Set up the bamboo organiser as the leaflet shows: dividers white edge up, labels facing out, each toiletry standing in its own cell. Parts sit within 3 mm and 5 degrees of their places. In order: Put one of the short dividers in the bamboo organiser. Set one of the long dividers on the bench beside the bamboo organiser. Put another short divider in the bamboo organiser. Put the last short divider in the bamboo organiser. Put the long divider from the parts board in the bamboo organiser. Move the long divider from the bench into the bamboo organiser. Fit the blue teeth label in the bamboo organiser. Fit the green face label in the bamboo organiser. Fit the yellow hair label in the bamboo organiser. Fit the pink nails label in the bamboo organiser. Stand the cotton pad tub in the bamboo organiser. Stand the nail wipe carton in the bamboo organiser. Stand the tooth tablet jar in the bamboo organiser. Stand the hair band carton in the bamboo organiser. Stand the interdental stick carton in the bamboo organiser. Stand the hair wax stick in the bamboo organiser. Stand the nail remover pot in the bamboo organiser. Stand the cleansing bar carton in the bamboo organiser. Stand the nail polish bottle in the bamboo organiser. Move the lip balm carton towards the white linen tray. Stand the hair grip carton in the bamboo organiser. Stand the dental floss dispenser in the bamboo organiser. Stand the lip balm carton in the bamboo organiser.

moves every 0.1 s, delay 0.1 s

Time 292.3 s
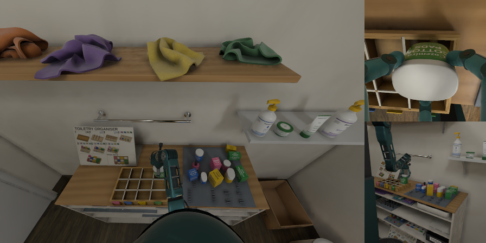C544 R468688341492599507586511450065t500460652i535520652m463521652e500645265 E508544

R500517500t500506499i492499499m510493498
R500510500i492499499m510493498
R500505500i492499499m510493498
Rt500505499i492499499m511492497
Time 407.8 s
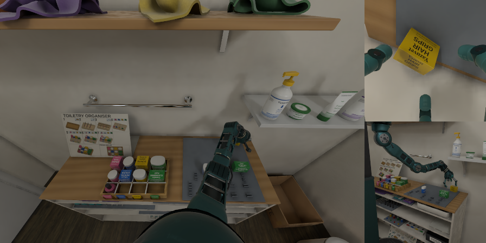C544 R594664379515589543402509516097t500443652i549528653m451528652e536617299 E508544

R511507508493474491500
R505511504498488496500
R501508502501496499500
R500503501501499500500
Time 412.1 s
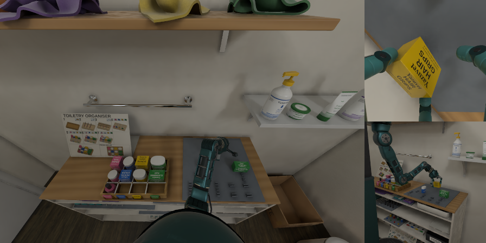C544 R558665361512591539409526467082t500451653i547527653m461522653e516641274 E508544

hold
hold
R500497500e500497499
R500491500e500491499
R500484500e500485499
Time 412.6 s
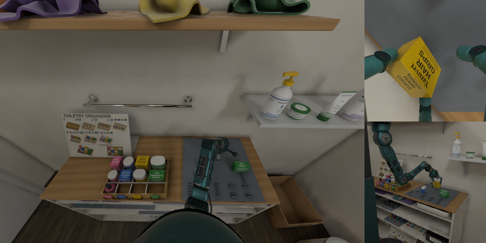C544 R558665361512591539409525467082t500451653i547527653m461522653e516641274 E508544

R500479500e500481500
R500474500e500479501
R500475500e500479501
R500478500e500480500
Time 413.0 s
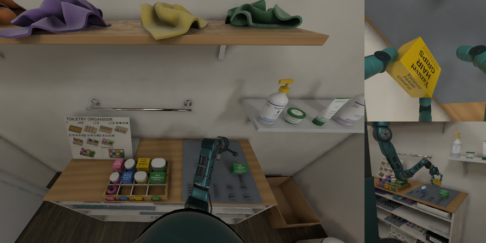C544 R558664361512591539409525467082t500451653i547527653m461522653e516641275 E508544

R500480500e500480499
R500480500e500480499
R500480500e500480499
R500479500e500480499
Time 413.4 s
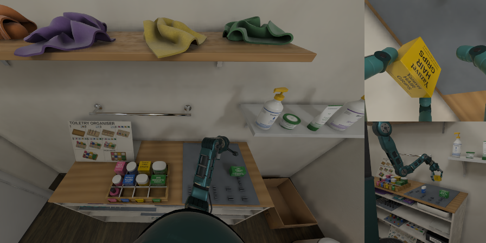C544 R558664361512591539409525467082t500451653i547527653m461522653e516641275 E508544

R500479500e500480499
R500480500e500480499
R500480500e500480499
R500480500e500480499
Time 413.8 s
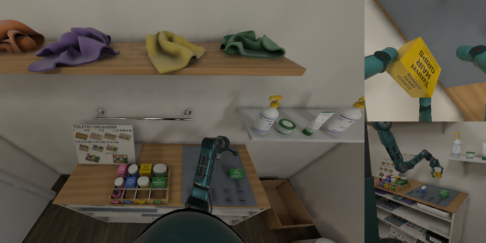C544 R558664361512591539409525467082t500451653i547527653m461522653e516641275 E508544

R500480500e500480499
R500480500e500480499
R500482500e499481498
R500487500e499483497
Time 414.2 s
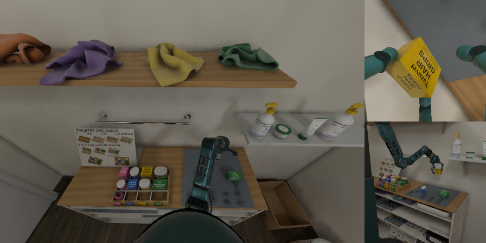C544 R558664361512591539409525467082t500451653i547527653m461522653e516641275 E508544

hold
hold
hold
R500498500
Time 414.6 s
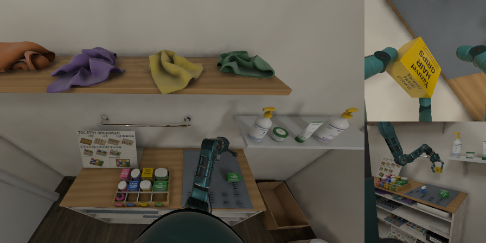C544 R558666361512591539409525467082t500451653i547527653m461522653e516641274 E508544

hold
R499499499
R494501496
R486503492500499500500
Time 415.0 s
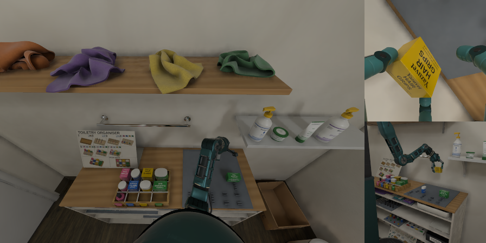C544 R558665361512591539409525467082t500451653i547527653m461522653e516641274 E508544

R473505484500498500500
R460508475500497500500
R452510470500497500500
R449511469500497501500
